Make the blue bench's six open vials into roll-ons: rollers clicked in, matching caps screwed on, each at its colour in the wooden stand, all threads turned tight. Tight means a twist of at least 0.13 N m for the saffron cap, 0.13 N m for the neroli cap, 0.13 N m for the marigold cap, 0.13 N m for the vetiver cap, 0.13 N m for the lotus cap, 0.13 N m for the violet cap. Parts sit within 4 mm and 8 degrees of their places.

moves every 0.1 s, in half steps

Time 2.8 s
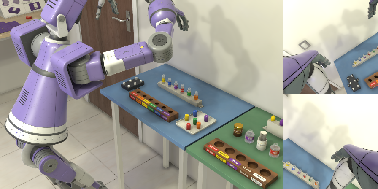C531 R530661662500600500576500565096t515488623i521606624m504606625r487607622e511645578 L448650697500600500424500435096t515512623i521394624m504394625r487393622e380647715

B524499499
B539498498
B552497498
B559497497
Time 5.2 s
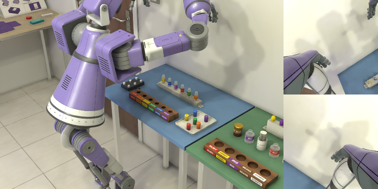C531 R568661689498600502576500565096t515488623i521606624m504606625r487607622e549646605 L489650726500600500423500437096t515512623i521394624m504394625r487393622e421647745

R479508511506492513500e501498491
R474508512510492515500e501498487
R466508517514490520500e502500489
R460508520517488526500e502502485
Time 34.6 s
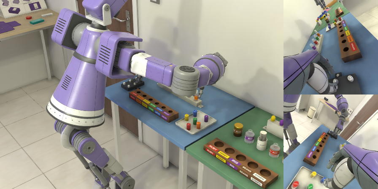C531 R554723620500600500444500583026t515526624i523567625m506567625r490540566e531663541 L478755716500600500415500552022t515472624i523434625m506434625r490460566e391678741

L502520501
L500512500
hold
L500500500
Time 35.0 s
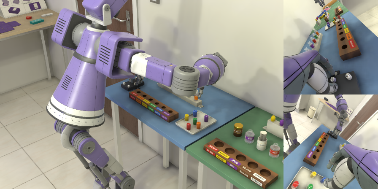C531 R554723620500600500444500583026t515526624i523567625m506567625r490540566e531663541 L478758716500600500415500552022t515472624i523434625m506434625r490460566e392679741

hold
Lt500498500i500502500m500503500
Lt500496500i500504500m500505500
Lm500505500
Lt500496500i500504500m500505500
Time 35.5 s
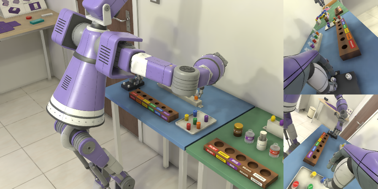C531 R554723620500600500444500583026t515526624i523567625m506567625r490540566e531663541 L478757716500600500415500552015t516468624i523438625m506439625r490460566e392679741

Lt499497500i500504500m500505500
Lt499497500i500504500m500505500
Lt500496500i500504500m500505500
Lt500496500i500504500m500505500
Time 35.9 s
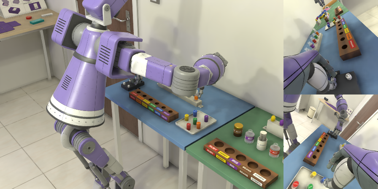C531 R554723620500600500444500583026t515526624i523567625m506567625r490540566e531663541 L478757716500600500415500552007t515465624i524442625m506444626r490460566e392679741

Lt500501500i500505500m500501500
Lt500497499i500501500m500502499
Lt501492498i499502499m500503498r500500498
Lt501490497r500500497
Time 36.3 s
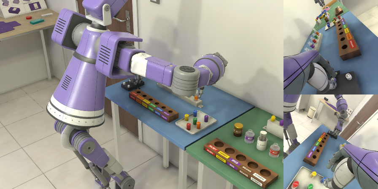C531 R554723620500600500444500583026t515526624i523567625m506567625r490540566e531663541 L478757716500600500415500552005t515465624i524443626m506445626r490460565e392679741

L500498500t501493498
L500488500i500504498m500504498r500500497
L500474500r500500497
L500454500
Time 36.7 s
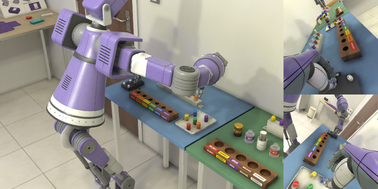C531 R554723620500600500444500583026t515526624i523567625m506567625r490540566e531663541 L478754716500600500415500552005t515464624i524443625m507446625r490460561e392678741

L504438498499500502500i499503499r500499498
L523426488
L546422476
L570448462t500493498r500499498
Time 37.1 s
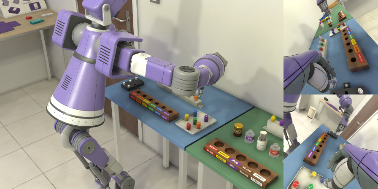C531 R553723620500600500444500583026t515526624i523567625m506567625r490540566e531663541 L484739712500600500414500552005t515464624i524443625m507446625r490459560e393675742

L588476453
L596496449e606520506
L596500449i499504499
L596500446t501492498
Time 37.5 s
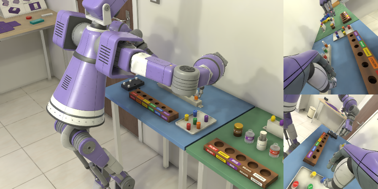C531 R554723620500600500444500583026t515526624i523567625m506567625r490540566e531662541 L504738702499600500415500552005t515464624i524443625m507446625r490458558e414678744

L596502446t501491498r500499499
L597500448m499505498
L597500448i499505498r500499498
L597498448e602504464
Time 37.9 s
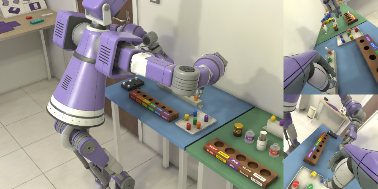C531 R554723620500600500444500583026t515526624i523567625m506567625r490540566e531663541 L523738691499600499415499552004t515464625i524443625m506446625r490457556e435683739

L596498449
L597500448
L593502449
L585502453
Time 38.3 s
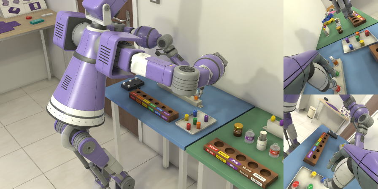C531 R554723620500600500444500583026t515526624i523567625m506567625r490540566e531663541 L543738680499600499415499552004t515464625i524443625m506446625r490457556e455684729

L570504462
L549512475
L530516486t500491497m500503499
L512514495
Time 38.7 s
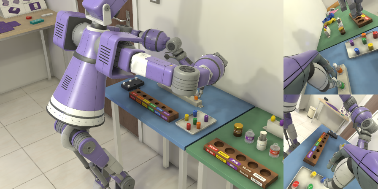C531 R554723620500600500444500583026t515526624i523567625m506567625r490540566e531663541 L552740675499600499415500552004t515464624i524443625m506446626r490457556e465685719

hold
Lt500493498i499504499
Lr500501501
L500500500t500491497i499505498m500504498
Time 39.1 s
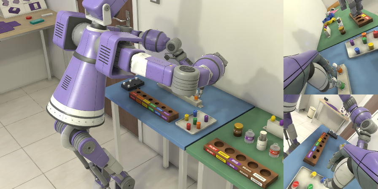C531 R554723620500600500444500583026t515526624i523567625m506567625r490540566e531663541 L552741675500600500415500552005t515464624i524443625m506446626r490457556e465685719

L500502500t501489496i499507498m500505497
L500504500t501488496m500506497
L500508500r500499499
L500512500t501487496
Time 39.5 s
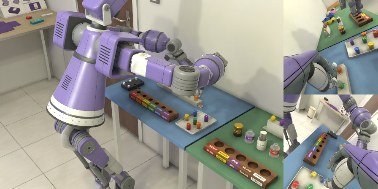C531 R554723620500600500444500583026t515526624i523567625m506567625r490540566e531663541 L552742676500600500415500552004t515463624i524443626m507446625r490457556e465686719

L500512500i498507497
L500512500501498498500
L500512500t501487495
L497512500500500500500
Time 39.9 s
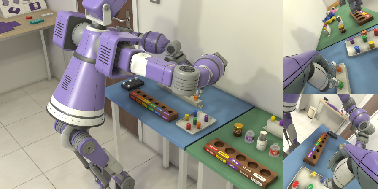C531 R553723620500600500444500583026t515526624i523567625m506567625r490540566e531663541 L553744675501600500414501551004t515463624i524443625m507446625r490457556e465687719

L496516502t501486495e500500500
L497520503
L496524505
L495526503
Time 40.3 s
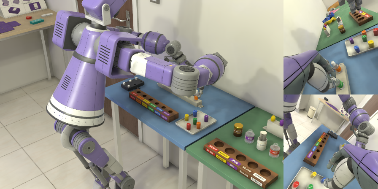C531 R553723620500600500444500583026t515526624i523567625m506567625r490540566e531662541 L553744675501600499414501552003t515463624i523444625m507447624r490457556e465687719

L495528503m499506497
hold
hold
hold
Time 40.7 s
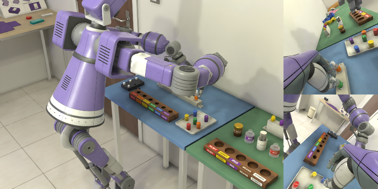C531 R553723620500600500444500583026t515526624i523567625m506567625r490540566e531663541 L552745675501600499414502552003t514464624i523444625m506447623r490457556e465687719

L497512503
L500502500
L501500498
hold
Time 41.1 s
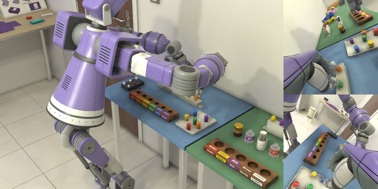C531 R554723620500600500444500583026t515526624i523567625m506567625r490540566e531663541 L553744675500600500414500552003t515463624i523443625m506447624r490457556e465687719

hold
L499502502
Lt501490497i499505498m500505498
Lt500497499i500502499m500502499
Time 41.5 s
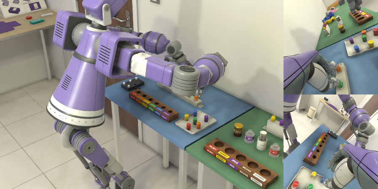C531 R554723620500600500444500583026t515526624i523567625m506567625r490540566e531663541 L552744675500600500414500552004t515464624i524443625m506447624r490457556e465686719

Lt500501500i500499500m500499500
Lt500501500i500499500
Lt500501500i500498500m500498500
Lt500502500i500497500m500497500
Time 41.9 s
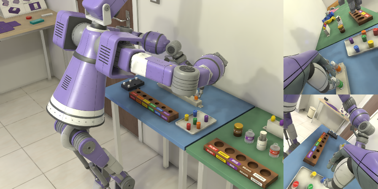C531 R554723620500600500444500583026t515526624i523567625m506567625r490540566e531663541 L552744675500600500414500552007t515466624i524441625m506445624r490457556e465686719

Lt500502500m500497500
hold
Lm500496501r500502504
L501498498m500496501r500501505
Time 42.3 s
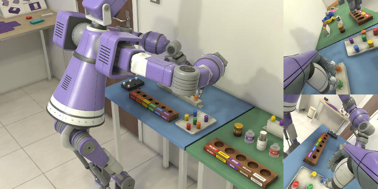C531 R554723620500600500444500583026t515526624i523567625m506567625r490540566e531663541 L552744675500600500414500552012t515467624i524439625m506441625r490458558e465687719

Lr500501505
L500492500r500501506
L499486502
L499486502r500501504
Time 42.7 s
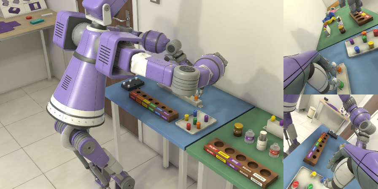C531 R554723620500600500444500583026t515526624i523567625m506567625r490540566e531663541 L552742675500600500414500552013t515467624i524439625m506439625r490459564e465686719

L500492500
L500496500
hold
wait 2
Lt500496500i500504500m500505500
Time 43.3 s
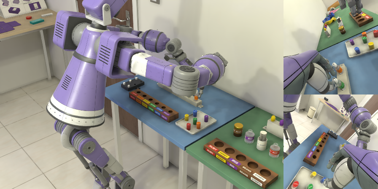C531 R554723620500600500444500583026t515526624i523567625m506567625r490540566e531663541 L552741675500600500414500552013t515467624i524439625m506439625r490459566e465685719

L500502500
Lt500496500i500505500m500505500
Lt500496500i500505500m500505500
Lt500496500i500505500m500505500
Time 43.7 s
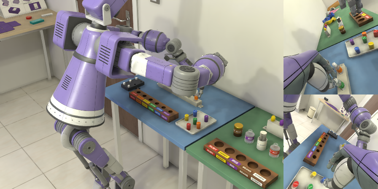C531 R554723620500600500444500583026t515526624i523567625m506567625r490540566e531663541 L552742676500600500414500552003t515463624i524444625m506445625r490459566e465685719

Lt500496500i500505500m500505500
L500504500t500496500i500504500
L499508502t501499500i499501500m500500499
L499512502t501495498i499502498m500502498r500500499
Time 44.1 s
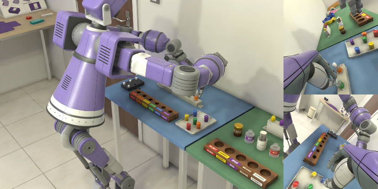C531 R553723620500600500444500583026t515526624i523567625m506567625r490540566e531663541 L552742675500600500414500552000t515460625i524448626m506449625r490459566e465685719

L497516503t501494497i499503498r500500497
L497520503
L495522503r500500497
L495526503r500500497
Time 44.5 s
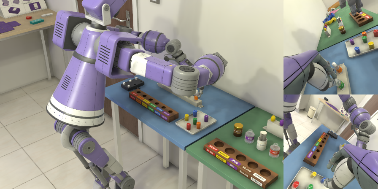C531 R553723620500600500444500583026t515526624i523567625m506567625r490540566e531662541 L552742675501600499414501552000t514460624i524448625m506450624r490459563e465686719

L495530506
L493534505r500499497
L492538506
L492542506
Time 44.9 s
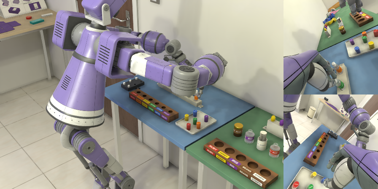C531 R553723620500600500444500583026t515526624i523567625m506567625r490540566e531662541 L552743676502600499414502552000t514460623i524448625m506450624r490458559e465687719

L502502501500500500500
L502502501502500504500
L502504501
L499504502502500501500
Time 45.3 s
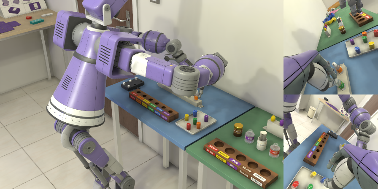C531 R554723620500600500444500583026t515526624i523567625m506567625r490540566e531663541 L553742676501600499414501552000t514460623i524448625m506450624r490458559e465686719

hold
R500502500
L499504502i499503499
L497502500502500501500t501498500i499500500m500498500r500500501
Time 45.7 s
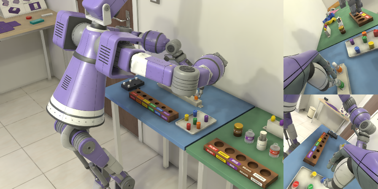C531 R553723620500600500444500583026t515526624i523567625m506567625r490540566e531663541 L552742676501600500414501552000t514460623i524448625m506450624r490458559e465686719

L497500500t501506501i501493500m500491501r500501504
L500498500t501511501i500489500m500486501r500502507
L502494501t500513501i500488500m500486501r500501506
L497482503t500508500i499491500
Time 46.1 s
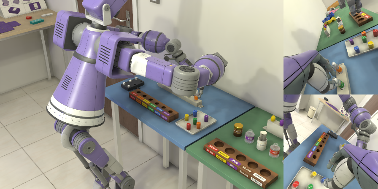C531 R553723620500600500444500583026t515526624i523567625m506567625r490540566e531663541 L552742676500600500414500552016t515468624i524438625m506437625r490460565e465686719

L491470508i499496500m500497500
L471474523i500499500
L447486539i500501500
L429498555e432494555
